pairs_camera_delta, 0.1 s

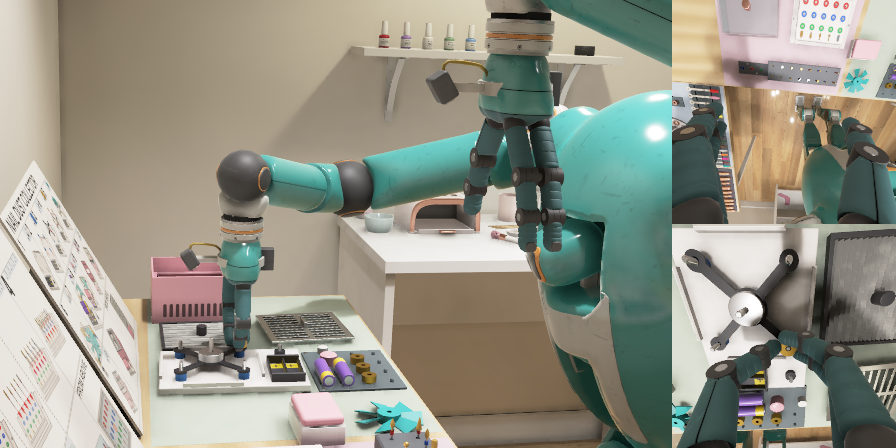R -139 162 1323, -5 97 23, -22 -23 95, 4, tips 0 -11 144, 12 3 143, -12 17 147. L 154 -7 851, -4 98 21, -25 -22 94, 126, tips 0 75 145, 12 -74 147, -12 -74 147. Base. Camera 481, 4 -98 -21

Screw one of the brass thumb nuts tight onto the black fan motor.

R: position x=+0 y=+0 z=+1 rotation rx=-0.1 ry=+0.3 rz=+0.0 grip=-4 thumb thumb_x=+0 thumb_y=+0 thumb_z=+0 index index_x=+0 index_y=+2 index_z=+1 middle middle_x=+0 middle_y=-1 middle_z=+0 | L: position x=+0 y=+0 z=+0 | base forward=+0 left=+0 turn_left=+0.0
